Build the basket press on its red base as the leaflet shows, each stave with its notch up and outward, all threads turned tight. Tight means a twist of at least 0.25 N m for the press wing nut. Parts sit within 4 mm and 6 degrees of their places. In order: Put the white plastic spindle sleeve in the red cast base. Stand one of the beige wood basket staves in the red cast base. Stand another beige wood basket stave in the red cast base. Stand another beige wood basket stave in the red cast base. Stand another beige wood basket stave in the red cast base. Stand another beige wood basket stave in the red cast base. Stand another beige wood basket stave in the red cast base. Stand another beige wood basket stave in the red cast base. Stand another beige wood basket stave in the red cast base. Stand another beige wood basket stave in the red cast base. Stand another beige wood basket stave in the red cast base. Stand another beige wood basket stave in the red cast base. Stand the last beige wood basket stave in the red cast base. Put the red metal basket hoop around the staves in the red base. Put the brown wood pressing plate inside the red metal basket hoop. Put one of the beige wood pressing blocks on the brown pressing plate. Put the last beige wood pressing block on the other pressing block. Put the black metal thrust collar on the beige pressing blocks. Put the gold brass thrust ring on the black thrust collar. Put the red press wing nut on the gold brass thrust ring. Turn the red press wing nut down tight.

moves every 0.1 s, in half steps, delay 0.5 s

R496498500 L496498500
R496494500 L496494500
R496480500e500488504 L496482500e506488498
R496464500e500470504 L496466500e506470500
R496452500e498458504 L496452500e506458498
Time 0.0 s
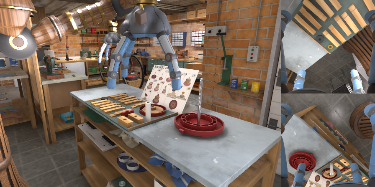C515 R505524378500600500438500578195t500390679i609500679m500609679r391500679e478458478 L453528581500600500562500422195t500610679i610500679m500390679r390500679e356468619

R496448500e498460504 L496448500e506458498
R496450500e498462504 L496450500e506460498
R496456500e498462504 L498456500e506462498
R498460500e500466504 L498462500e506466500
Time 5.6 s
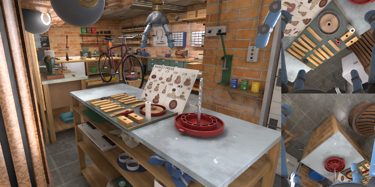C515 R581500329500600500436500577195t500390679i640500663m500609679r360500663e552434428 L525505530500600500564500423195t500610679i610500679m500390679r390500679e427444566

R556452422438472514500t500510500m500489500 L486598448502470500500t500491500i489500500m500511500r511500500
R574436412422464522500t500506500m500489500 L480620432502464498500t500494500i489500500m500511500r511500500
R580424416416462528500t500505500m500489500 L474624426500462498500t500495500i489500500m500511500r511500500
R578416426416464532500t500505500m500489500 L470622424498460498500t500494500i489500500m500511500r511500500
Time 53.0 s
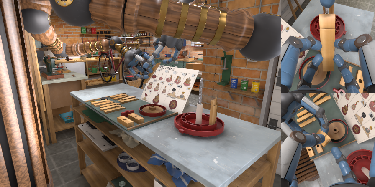C515 R528521500471577557571557459028t500476679i640500663m500524678r354500657e571498363 L513542510571558459498444417039t500531677i529496676m504472676r471502677e365511570

R476532514i506500495
R470544516t500503500m500498500e494532520
R472542514t500502499m500498499e494532518 Lt501489495
R480530508t500505498i500500499m500493497r504500503e494522514
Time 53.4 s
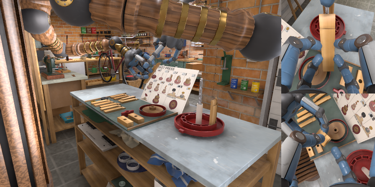C515 R529521500471577557571557459028t500476679i640500663m500524678r354500657e571499363 L513542510571558459498444417039t500531677i529496676m504472676r471502677e365511570

R488514502500500498500t500504500i501500499m500496500r501500500e498510510
R494502498r499500499 Lt501489495
Rt500502501m500499502 Lt501489495
Rt500504501m500497501 Lt501489495
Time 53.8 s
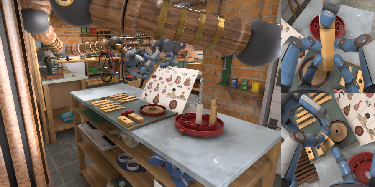C515 R523529503470577557571558459026t500477679i644500659m500523679r354500657e570504366 L513542510571558459498444417039t500531677i529496676m504472676r471502677e365511570

Rt500504500m500496500 Lt501489495
Rt500505500m500495500 Lt501489495
Rt500501500 Lt501489495
Rt500505497i498500502m500492496r503500503 Lt501489495
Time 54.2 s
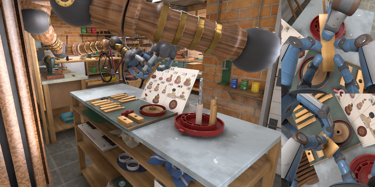C515 R522532504471577557571557459018t500482679i646500658m500519678r355500658e570506367 L513542510571558459498444417039t500531677i529496676m504472676r471502677e365511570

Rt500510494i494500505m500486491r507500506 Lt501489495
Rt500514492i493500506m500482488 Lt501492496i492505496m496509496r509496496
Rt500513492i492500506r508500506 Lt500497499i497504499m496503499r503497499
Rt500513492i492500506m500482489r508500506 Lt500501500i501500500m500499500r499500500
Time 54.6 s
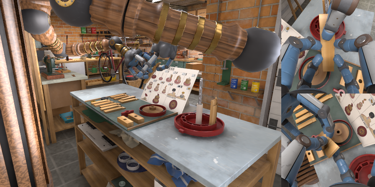C515 R522532504471577557571557459011t500485680i646500657m500516680r354500657e570506367 L513542510571558459498444417039t500530677i529496676m503472676r471502677e365511570

Ri492500506r508500506 Lt500501500m499498500r498499500
Rt500512493i492500505r508500505 Lt500502500i502501500m499498500r498499500
Ri492500505r508500505 Lt500502500i502501500m499497500r497499500
Ri492500505r508500505 Lt500506500i507502501m498493501r493499501
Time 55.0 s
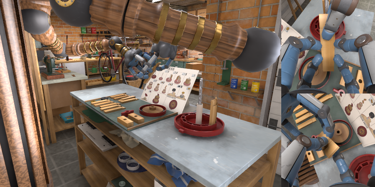C515 R521532504471577557571557459008t500486678i640500663m500514678r361500663e570506367 L513542509571558459498444417039t500531677i529495676m504472676r471503677e365511570

Ri492500505r508500505 Lt500510500i512504501m497488501r489497501
Ri491500505r509500505 Lt500509501i510504502m497490502
Lt500505501r494498501
Lt500501501m498497501
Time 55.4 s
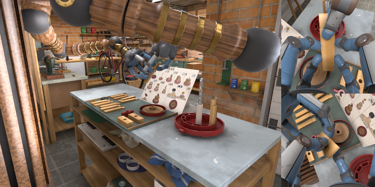C515 R522532504471577557571557459008t500487678i629500670m501515678r371500670e570506367 L513542510571558459498444417045t500534678i531495677m504469677r468503677e365511570

Ri497500501m499482489r504500501
R506498496498504502500 L494498500500500502500t500498500i498500500m499502500r501500500
R542498488484518508500i497500501r503500501 L472490512498498506500t500495500i496500500m500504500r504500500
R584496478468534516500 L448490524496494514500
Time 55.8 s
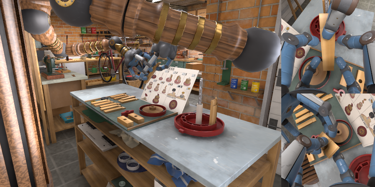C515 R522532504471577557571557459008t500487678i620500675m501515678r380500675e570506367 L513542510571558459498444417065t500543678i542499678m501459678r458500678e365511570

R606492476454548522500 L432526530494482532500m500503500r504500500
R612490478446560522500 L424570528490468548500t500497499i495500499m500505499r504500499
R616488482444568516500 L422588530490460556500t500499500i499500500m500501500r501500500
R618490482446572512500 L420586532492458556500
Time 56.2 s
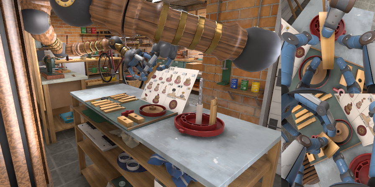C515 R526532503472579555567557452008t500487678i617500676m500515678r384500676e570503367 L511541511570559459500443418062t500541679i541500679m500459679r458500678e362509571

R614496480448574506500 L416580534496456556500
R608506480448574500500 L414578534498454554500
R602520478450574492500 L414578534504450552500
R596536476452576488500 L414580534508448550500
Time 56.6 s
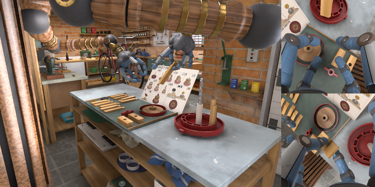C515 R550531498478592533528539412008t500487678i616500677m500515678r385500677e574487372 L494554518556576468535443425054t500537678i536500678m500464678r463500678e355501571

R592554474454576482500 L418582532512448548500e534504508
R586568474454576476500 L426584530514448544500e542518506
R578576474458574470500 L444568524514458534500e542516506
R562580476460572466500 L460546516512472524500e536510506
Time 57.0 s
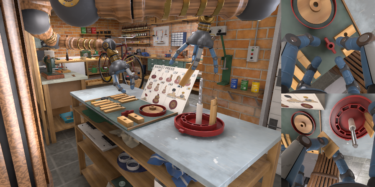C515 R575533493486599506473502404008t500487678i616500677m500514678r385500677e574471385 L475573527531593482577464448055t500537679i537500679m500463679r462500678e355495572

R526580480464566462500 L478522506508486514500
R490574486468558460500
R472558490476544466500 L498498496
R470542492486530476500
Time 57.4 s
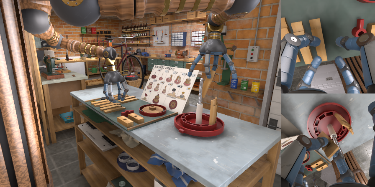C515 R596549486496597474419482444008t500487678i616500677m500515678r385500677e571469401 L457591535504600498598496481055t500537679i537500679m500463679r462500678e359497573

R482522494492514486500
hold
hold
R498500498
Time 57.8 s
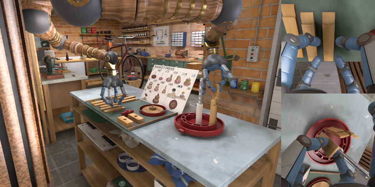C515 R596563483504589455402495481008t500487678i616500677m500515678r385500677e566476416 L455593536500600500599500485055t500537679i537500679m500463679r462500678e362497574

hold
hold
R498504494502500502500e498514502 L500516496500498498500
R498512492e500520504 L502534496
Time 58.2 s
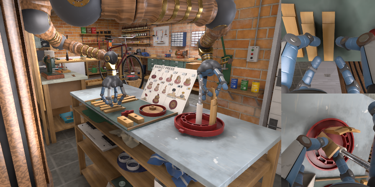C515 R594566483507587452401501488008t500487678i616500677m500515678r385500677e565477418 L455593536500600500599500485055t500537679i537500679m500463679r462500678e362497574

R498514494500500502500e496520510 L502538494
R500510498e494516514 L502534494
R500502502m501481489 L502524496
R496504502 L500518496t500497500i498500500m500502500r501500500
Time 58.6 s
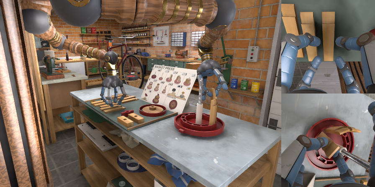C515 R594566483506588452401500487008t500487678i616500677m500515678r385500677e566478417 L456595536500600500599500486055t500537679i537500679m500463679r462500678e362498573

R498502496508500500500 L500506496t500492500i492500500m500508500r507500500
R500502484514500500500 Lt500488500i489500500m500511500r511500500
R504504474518500502500 Lt500493500i489500500m500511500r511500500
R504508472520500504500 Lt500498498i496501498m499503498r502499499
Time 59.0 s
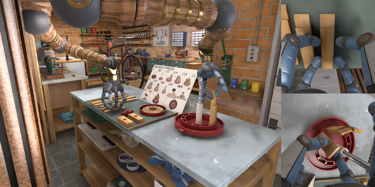C515 R594569483505588452401499487008t500487678i616500677m500514678r385500677e565480418 L456602535500600500599500486055t500537679i537500679m500463679r462500678e363503573

R502514478514500504500 Lt500494495i489502494m499510494r507498495
R500516486508500502500 Lt500488493i482502489m498517490r514498491
R498516494 Li482503490r516498491
R498512496 Li485505492m497514493r514497493
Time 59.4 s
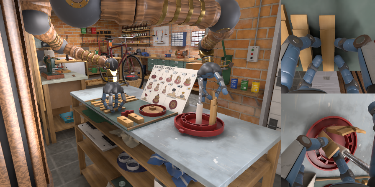C515 R594570480505592461401500487008t500487678i616500677m501515678r385500677e568480410 L456603535500600500599500486044t500531680i533499681m501468680r468501680e363504573

R498506498 Lt500489495i488509495m494511495r512494495
Li488511495r511492495
Lm493510496
Li488512494m492510495r511491495
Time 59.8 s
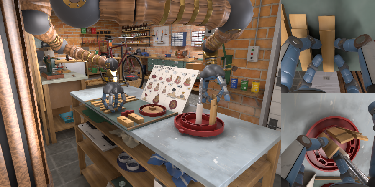C515 R594574478504594466401499487008t500487678i616500677m501515678r385500677e571481402 L456604535500600500599500486038t500530678i528495676m503472676r470503676e363504573

Rt500509495m500486491 L500492498
Rt500503498m500495497 L504462496498502496500i488513494m491511495r511491495
Rt500499500m500501500 L514430492494510488500
Rt500499500m500501500 L536420480486526468500i488514494m490510495r511490495
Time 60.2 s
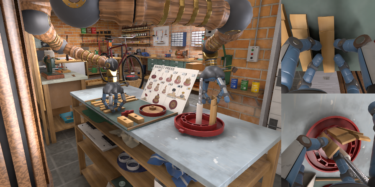C515 R594574478504594466401499487008t500487678i616500677m501514678r385500677e571482403 L456603535500600500599500486037t500530678i528495677m504473676r471504676e363504573

R498494496t500498500m500502500 L560424468478542448500
R498470496t500498500m500502500 L572422466480548438500
R500440498t500494500i505500497m500505500r494500497 L576416468488548434500
R502406498t500493500i516500491m499506500r484500491 L580412464496548438500m489510495r511489495
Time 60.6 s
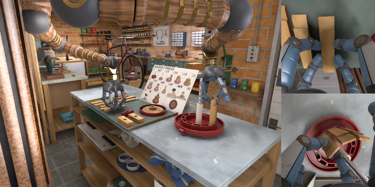C515 R594574479504594466401499487010t500486678i616500677m501515678r385500677e571482403 L458596534505600498598495483037t500530678i528496676m504473676r471503676e361500573

R502380498t500494500i521500488r483500491 L586412460502548442500
R500372498504494500500i520500488r483500490 L594414456510546446500
R494378500508486500500i513500491r487500491 L598416454516544450500t501489494m487510495r511488495
R484390500514476504500i510500492r487500490 L600414452522542452500
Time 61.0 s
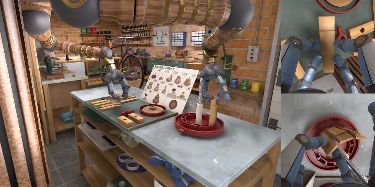C515 R594568478504594466401499487016t500483679i617500676m501518678r384500677e571478402 L474578527541589478576454455037t500530678i528496677m504473676r471503676e345501568

R474402500520462510500e506468454 L596418454524538452500
R466414502528446516500m500501500r494500495e508484438 L576432462520530460500e556522506
R456426504534432518500i502500498e508498428 L554450470514520470500t501488494r512487494e542524502
R448434506538424516500e508516422 L528472482508510482500e524514502
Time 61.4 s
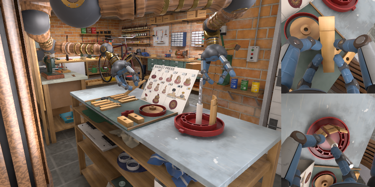C515 R594541479506595470402501482026t500477679i639500663m500523679r364500666e571463397 L495559518562570464533436431038t500530678i529496677m504472676r471503676e351504569

R444440510542418512500e506534424 L508490494502502492500e508506500
R440452512544414506500
R434464514542414502500
R430474518540414496500
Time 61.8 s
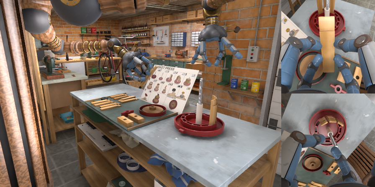C515 R585521481504600496421501439027t500477679i645500658m500524679r355500658e573457382 L513543509571557458496444417038t500530677i529496677m503472676r471503676e363506572

R424486522540414492500
R418496522540414488500 L498500498
R414504524540416482500
R412506526542420478500
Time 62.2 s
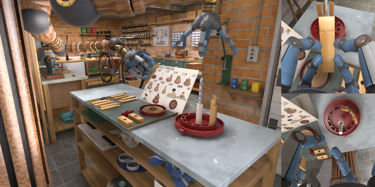C515 R571510486494596526474524406028t500477679i646500658m500524679r355500658e574465366 L513542509572555458495444417038t500530677i529496677m503472676r471503676e364507572

R410510526542424478500e490598506
R410524524536438482500e488594510
R414542524528458488500
R430548520516478496500
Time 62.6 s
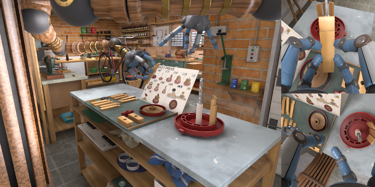C515 R555509491483588544531547417028t500477679i646500658m500524679r355500658e574480361 L514542509572555458495444417038t500530677i529496677m503472676r471503676e364507571

R448542514
R470526506
hold
hold
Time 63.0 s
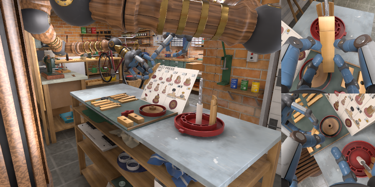C515 R536515497472578556570556455028t500477679i646500658m500524679r355500658e571498362 L514543509572555458495444417038t500530677i529496677m503472676r471503676e364507571

R498498498
hold
R494504502500500498500 Lt501488494m487511495r511487495
R490510504 Lt501488494
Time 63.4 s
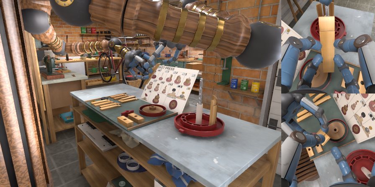C515 R529521499470577557571557459028t500477679i646500658m500524679r355500658e570503364 L513543509572555458495444417038t500530677i529496677m503472676r471503676e364507571

R484520508500500496500 Lt501488494
R480528512500502494500 Lt501488494
R476536514 Lt501488494m487512494
R472540514t500502500m500498500 Lt501488494
R476534510t500501500 Lt501488494
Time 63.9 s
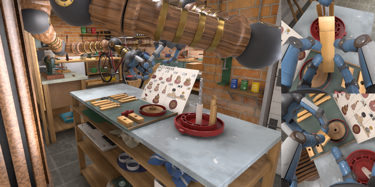C515 R528521500471577556571557459028t500477679i646500658m500524679r355500658e570503365 L514542509572555458495444417038t500530677i529496677m503472676r471503676e364507571

R484522504t500504498i497500503m500493497r503500503 Lt501488494
R492510500t500504500i501500500m500496500r499500500 Lt501488494
R496502498m500496501 Lt501488494
Ri501500499 Lt501488494
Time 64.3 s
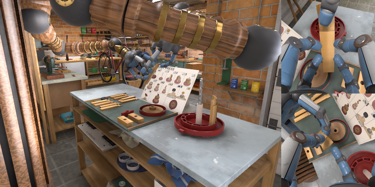C515 R524529503473578556572555458028t500477679i646500658m500524679r355500658e570506368 L513542509572555458495444417038t500530677i529496677m503472677r471503676e364507571

Rt500504501m500496501 Lt501488494
Rm500494500 Lt501488494
Rt500505500m500494499 Lt501488494
Rt500503498m500495497 Lt501488494
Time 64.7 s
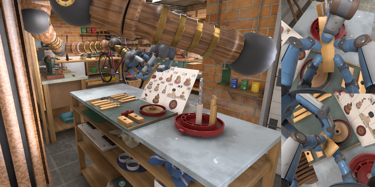C515 R521533505473578557572555458019t500481678i646500658m500519678r355500658e569508369 L513542509572555458495444417038t500530677i529496677m503472677r471503676e364507571

Rt500507495i499500500m500489493r502500501 Lt501488494
Rt500511493i496500504m500482489r506500505 Lt501488494
Rt500513493i492500506m500481489r509500507 Lt501491496i490505496m496509496r509496496
Rt500512493i493500506m500482489r508500506 Lt500497499i497504499m496503499r503497499
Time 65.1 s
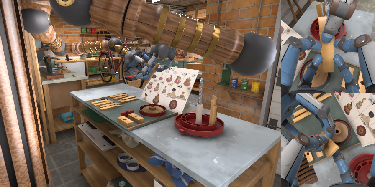C515 R521533505473578557572555458012t500484679i643500660m500516680r355500659e569508369 L513543509572555458495444417038t500530677i529496677m503472677r471503676e364507571

Ri492500506r505500504 Lt500501500i501500500m500499500r499500500
Ri492500505m500482489r502500501 Lt500501500i501501500r498499500
Ri493500505 Lt500502500i502501500m499498500r498499500
Ri496500502r501500500 Lt500502500i502501500m499497500r497499500
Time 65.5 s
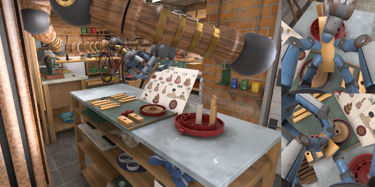C515 R521533505473578557572555458009t500486678i638500664m500514678r363500666e569508369 L513542509572555458495444417038t500530677i529495677m504472677r471503676e364507571

Ri496500502r505500503 Lt500506499i506502500m498493500r493498500
Ri499500501r507500504 Lt500511500i512504501m497487501r488497501
Ri496500502r507500504 Lt500510501m497490502r490497502
Lt500505502i507503502r494498502
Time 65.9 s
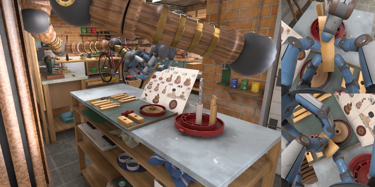C515 R521533505473578557572555458008t500486678i629500671m500514678r370500670e569508369 L513542509572555458495444417042t500532678i531495677m505470677r469504677e363507571

Ri501500499r504500502 Lt500501501
L498498498m499499500
R506500496498502500500 L494496500t500497500i498501500m499502500r502500500
R546510490482520504500r502500501 L472488514500498504500t500495500i495501500m499504500r504500500
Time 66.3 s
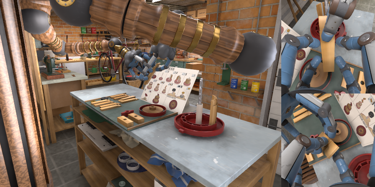C515 R521533505473578557572555458008t500486678i625500674m500514678r377500674e569508369 L513542509572555458495444417064t500543678i541498678m501459678r458501678e364507571

R590522482464540508500 L446488530498494512500r504500500
R614528484452558510500 L428518546496486528500t500497499i496500499m500503499r504500499
R622532490446572506500 L422550552494478544500t500493498i490500497m500509497r510500497
R626534494446578500500 L420566558494474550500t500499500i499500500m500501500r501500500
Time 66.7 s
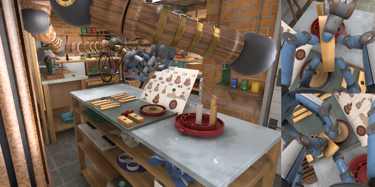C515 R522533504474578556572555457008t500486678i623500675m500514678r380500675e569508369 L513542510572555458495444417064t500542679i542500679m500458679r458500679e363507571

R626536492448582492500e506434580 L416568562496470550500t500501501i501500501m500499501
R626534492452584486500e498448588 L412562562500468550500
R624534492456584478500 L410558560502466550500r498500501
R620536490462584470500 L410554560504464548500
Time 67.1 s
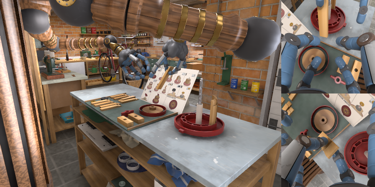C515 R545540501487593536542538417008t500486678i623500674m500514678r381500676e573495375 L499547519564567464515443420054t500537678i537500678m500463678r463500678e352497571

R610540488466582464500 L408554562506462546500
R568550482470576460500 L408550564510460544500
R520560476476566458500e474508582 L408550564512460540500
R490554476482550464500e478500560 L408552562510460534500
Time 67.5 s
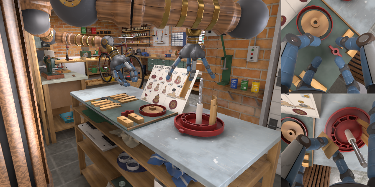C515 R574549499506600502483502401008t500486678i623500674m500514678r381500676e573483393 L479562534543587475553453429055t500537679i537500679m500463679r463500678e347484572

R478542478488534472500e482490548 L408556562510460530500
R482522486494516484500e488492532 L412564558508460524500
L418564554508460518500
L434554544506468512500
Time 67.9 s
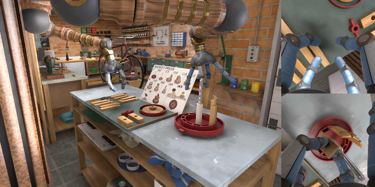C515 R590561493525591468428495431008t500486678i624500674m500514678r381500676e568481411 L456575550517598491585481451055t500537679i537500679m500463679r462500679e346474572

L456538528504478508500
L478520514504488506500
hold
hold
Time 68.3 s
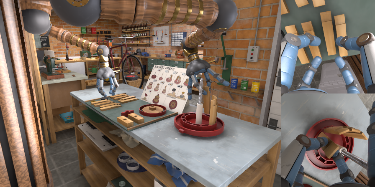C515 R587565491530587461420500440008t500486678i624500674m500514678r381500676e566479416 L438588562504600498597496475055t500537679i537500679m500463679r462500679e340476569

hold
hold
hold
L498498498
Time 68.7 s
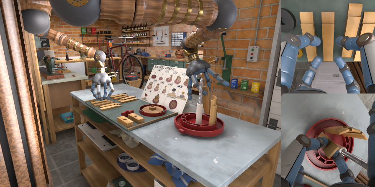C515 R588566491529587461420500439008t500486678i624500674m500514678r381500676e566479416 L432593567500600500599500486055t500537679i537500679m500463679r462500679e338478568

R500498496
hold
hold
hold
R500506494 L500514494
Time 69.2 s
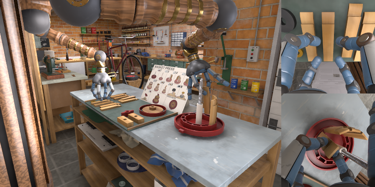C515 R588566491529587461420500439008t500486678i624500674m500514678r381500676e566479416 L432593567500600500599500485055t500537679i537500679m500463679r462500679e338477568

R500514492500502500500 L500532492
R500514494 L500538492e504540500
R500510498 L502532494e504536500
R496506500 L500524496e508522502
R494502500502500500500 L500516496t500496500i497500500m500502500r503500500e508510504
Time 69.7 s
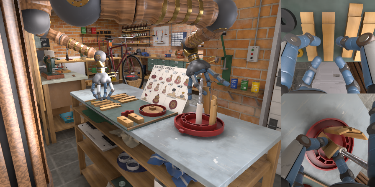C515 R588567491529587461420500440008t500486678i624500674m500514678r381500676e566479416 L432596566500600500599500485055t500537679i537500679m500463679r462500679e338478568

R500500494506500504500 L500506496t500491500i499500500m500508500r508500500
R508502486512500508500 Lt500488500m500512500r512500500
R514506480516500510500 Lt500497500i501500500m500511500r511500500
R514510476516500510500 Lt500497498i490500497m499505497r505499497
